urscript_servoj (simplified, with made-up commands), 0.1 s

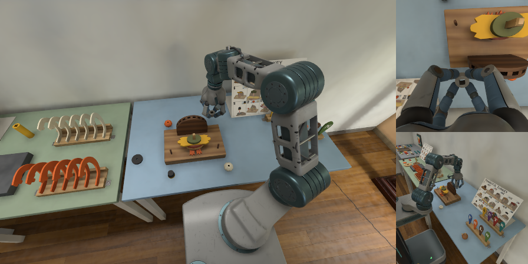R joints 64 -87 28 86 1 66 -21, 533 17 164, 1 0 -100, 73 69 1, 26, tips 0 -22 157, 22 0 157, 0 24 158, -23 0 157. Torso joints 580. Base. Head -7 54. Camera 12 153 742, 58 -8 -81, -13 -99 0
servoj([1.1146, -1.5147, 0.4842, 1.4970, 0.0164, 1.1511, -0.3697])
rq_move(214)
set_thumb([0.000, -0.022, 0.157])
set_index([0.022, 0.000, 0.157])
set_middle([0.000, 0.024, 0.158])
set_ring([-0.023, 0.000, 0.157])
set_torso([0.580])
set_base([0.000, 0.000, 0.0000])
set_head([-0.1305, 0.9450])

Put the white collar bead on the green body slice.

servoj([1.1112, -1.6182, 0.3782, 1.5787, 0.0065, 1.1839, -0.2466])
rq_move(237)
set_thumb([0.000, -0.011, 0.152])
set_index([0.008, 0.000, 0.150])
set_middle([0.000, 0.007, 0.150])
set_ring([-0.007, 0.000, 0.150])
set_base([0.000, 0.000, 0.0003])
